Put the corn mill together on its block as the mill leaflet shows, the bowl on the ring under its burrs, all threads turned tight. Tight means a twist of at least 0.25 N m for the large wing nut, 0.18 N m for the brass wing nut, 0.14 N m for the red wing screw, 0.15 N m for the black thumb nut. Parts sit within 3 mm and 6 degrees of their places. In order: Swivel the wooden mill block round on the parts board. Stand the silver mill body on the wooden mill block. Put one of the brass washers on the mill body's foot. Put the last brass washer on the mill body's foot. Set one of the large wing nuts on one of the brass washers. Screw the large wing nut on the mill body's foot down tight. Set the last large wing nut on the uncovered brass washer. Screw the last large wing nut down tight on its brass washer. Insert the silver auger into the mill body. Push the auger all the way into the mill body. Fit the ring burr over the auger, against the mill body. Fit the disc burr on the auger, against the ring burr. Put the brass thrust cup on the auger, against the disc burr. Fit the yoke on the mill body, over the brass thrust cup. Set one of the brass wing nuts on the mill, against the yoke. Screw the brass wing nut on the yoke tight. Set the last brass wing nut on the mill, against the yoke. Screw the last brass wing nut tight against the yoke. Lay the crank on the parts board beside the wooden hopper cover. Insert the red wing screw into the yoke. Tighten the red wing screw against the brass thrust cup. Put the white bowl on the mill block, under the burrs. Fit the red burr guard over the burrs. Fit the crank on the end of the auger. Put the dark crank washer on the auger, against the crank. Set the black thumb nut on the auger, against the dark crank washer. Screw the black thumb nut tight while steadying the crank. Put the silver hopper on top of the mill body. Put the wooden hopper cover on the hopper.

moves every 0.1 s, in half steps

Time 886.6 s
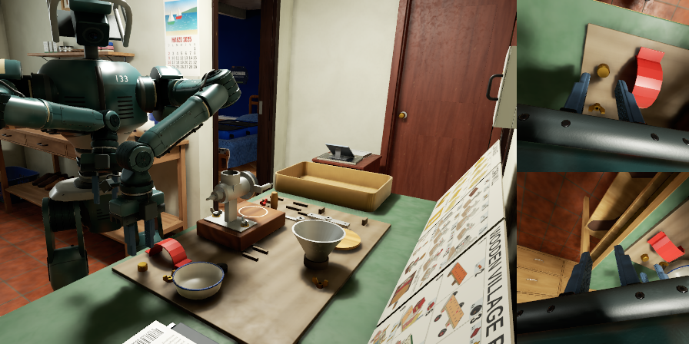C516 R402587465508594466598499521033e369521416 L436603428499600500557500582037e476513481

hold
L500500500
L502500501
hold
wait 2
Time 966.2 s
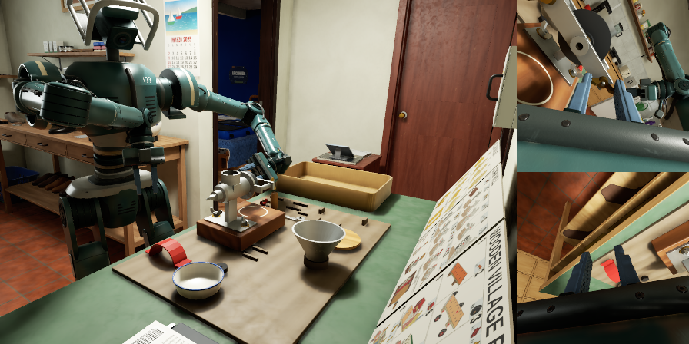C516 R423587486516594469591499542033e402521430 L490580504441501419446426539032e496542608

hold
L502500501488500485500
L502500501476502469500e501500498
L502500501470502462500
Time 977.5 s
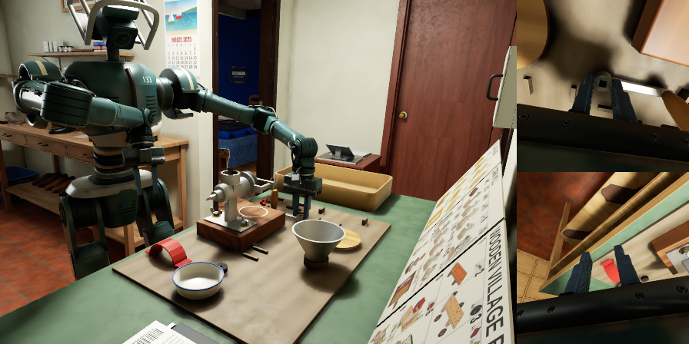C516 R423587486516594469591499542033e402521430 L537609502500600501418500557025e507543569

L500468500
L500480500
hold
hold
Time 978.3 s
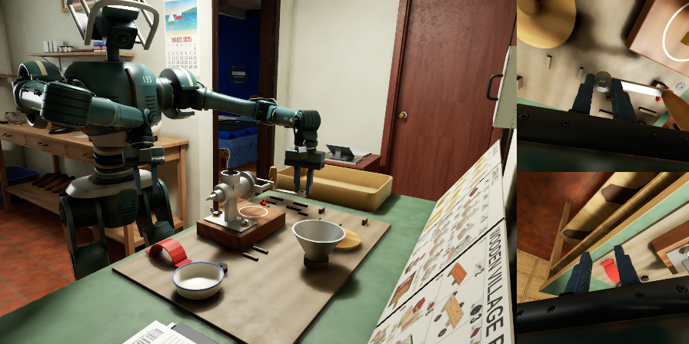C516 R423587486516594469591499542033e402521430 L537587499499600501409499541025e509536569

L498380478502456501500
L498386474502446501500
L496410473501440503500
L495432470501438503500
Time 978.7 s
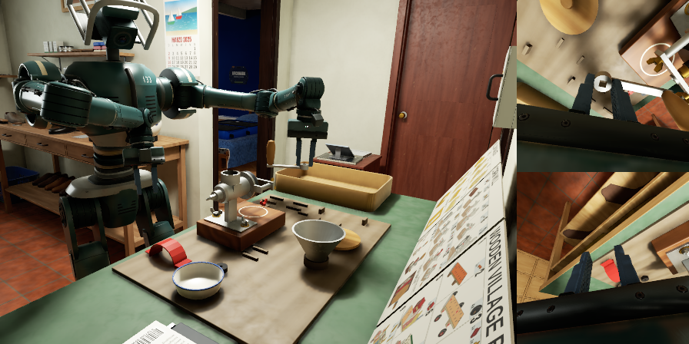C516 R423587486516594469591499542033e402521430 L536566494498600501400498503025e510528562

L495470470502436501500
L495500470502436501500
L495538470502434501500
L495568470502436501500
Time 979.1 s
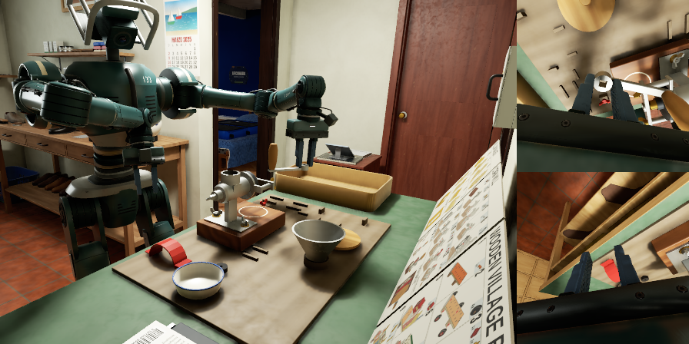C516 R423587486516594469591499542033e402521430 L535568488497600501410498457025e509528555

L496596473502442501500
L497610476502450501500
L497618480502458501500
L497620485499464502500
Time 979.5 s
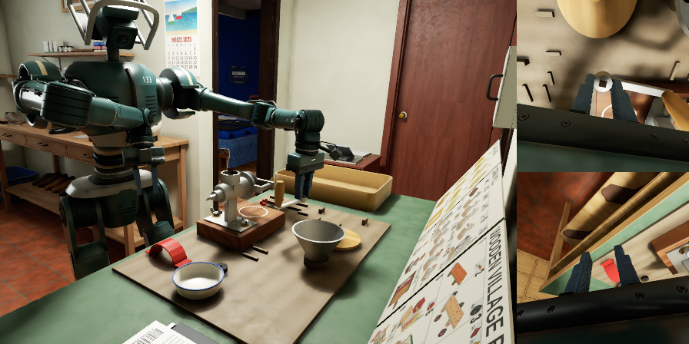C516 R423587486516594469591499542033e402521430 L534591483496600503430499429025e507537551

L498618487499470502500
L498604490500478500500
L499570493500488500500
L499536497498496499500
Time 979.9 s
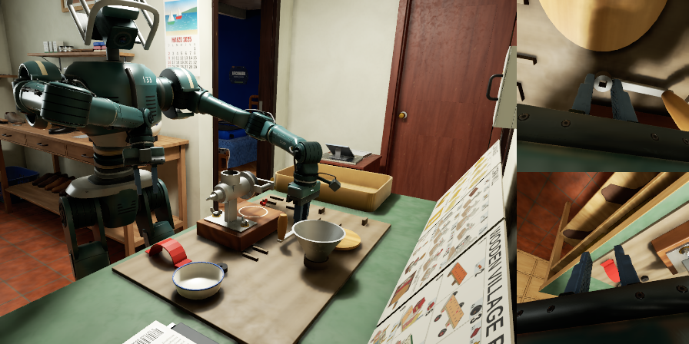C516 R423587486516594469591499542033e402521430 L534609481496600503440500420025e503546547

L500516500
L499516502
L500510500
hold
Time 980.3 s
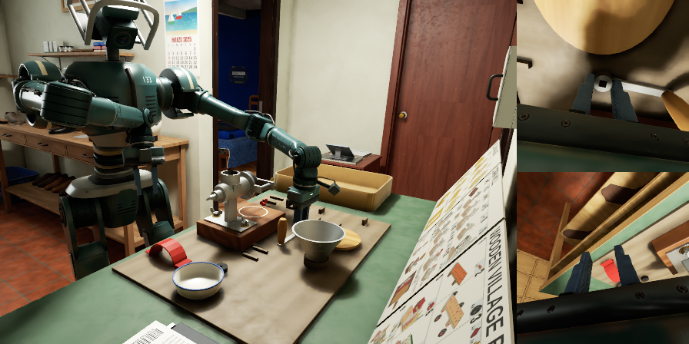C516 R423587486516594469591499542033e402521430 L534612482496600502440499420025e503547547

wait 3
L498498499
hold
hold
L500500500
hold
L500500500498500499519
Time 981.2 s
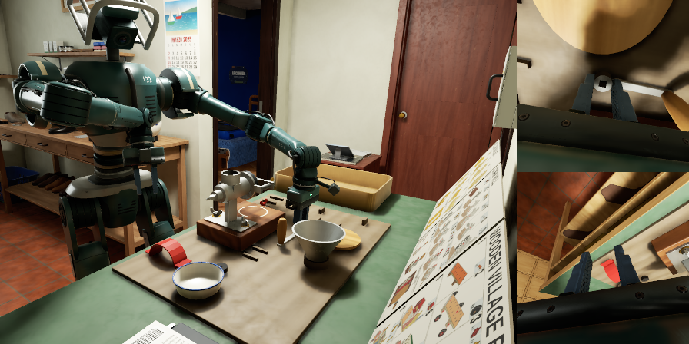C516 R423587486516594469591499542033e402521430 L534612481496600502440499420025e503547547

hold
L500500500
hold
L500498500
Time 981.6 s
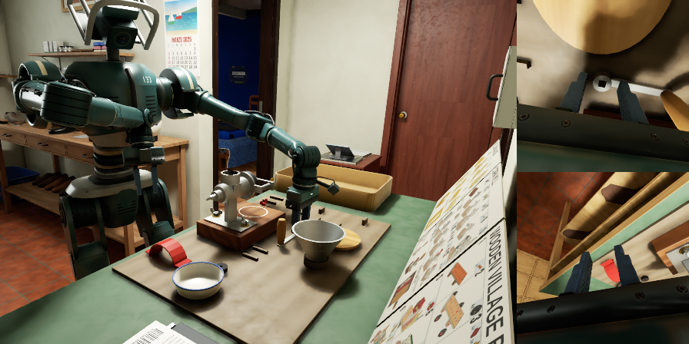C516 R423587486516594469591499542033e402521430 L534612481497600501440499420044e503547547

L500480500
L502462501
L503452499
L502456501
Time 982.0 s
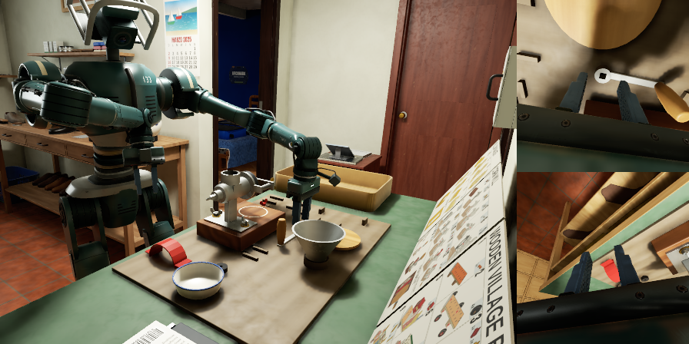C516 R423587486516594469591499542033e402521430 L534605481497600501440499420044e504545548

L501470498
hold
hold
hold
L496474507502492501500
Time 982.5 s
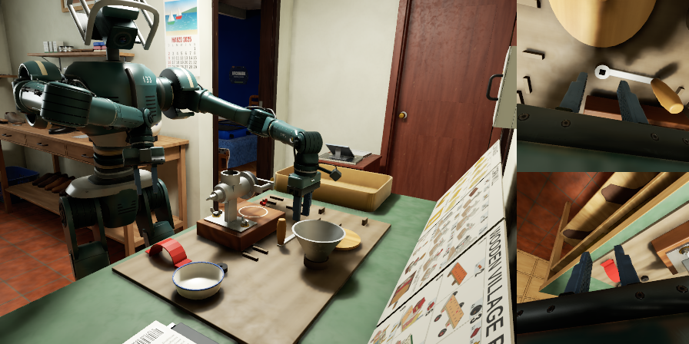C516 R423587486516594469591499542033e402521430 L534602481497600501440499420044e505543548

L492454516502480501497
L481458533501462498500
L471482548501448498497
L467494555503440499500
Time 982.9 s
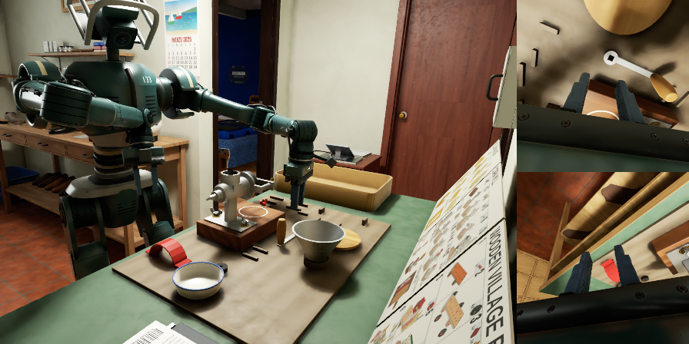C516 R423587486516594469591499542033e402521430 L530595487497600501461500408038e507542557

L467494555502438501500
L465496554502438501500
L466496557501438498496
L467494555501438498500
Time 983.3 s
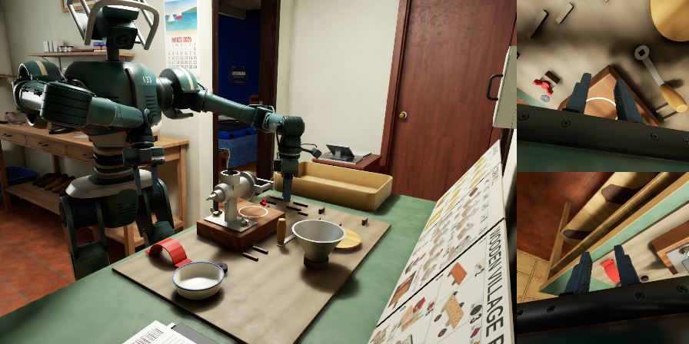C516 R423587486516594469591499542033e402521430 L523594499498600501505501400034e507543571

L465494554502438501500
L465494554502436501500
L467494555502438501500
L467494555501438498500
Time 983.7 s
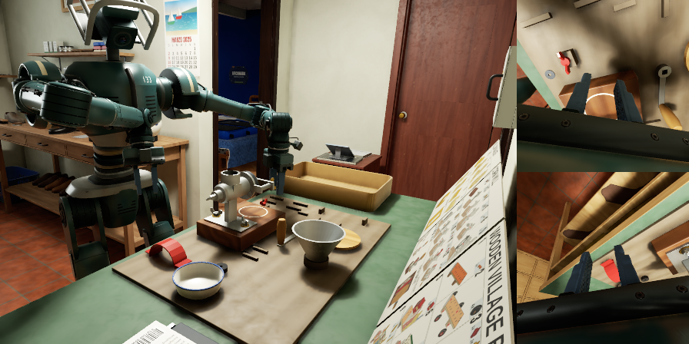C516 R423587486516594469591499542033e402521430 L516593510499600501548501412034e506542583

L467496555501438498497
L466496552500440500500
L470500550500444500500
L477520535502458501500
